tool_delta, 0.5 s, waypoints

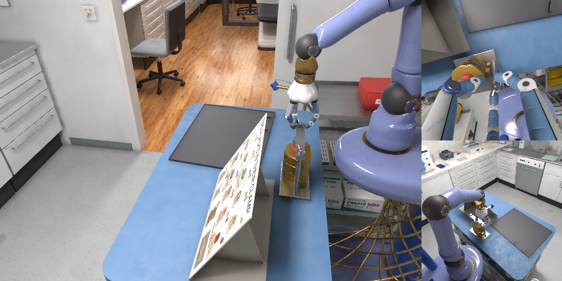R 264 584 922, 0 100 0, 84 0 54, 29, tips 0 -21 147, 21 1 146, -19 16 148. Base. Camera 779, -2 57 82, 100 4 0

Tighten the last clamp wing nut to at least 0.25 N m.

R502502500500500529498t500500500i498516501m504490497 B500500500
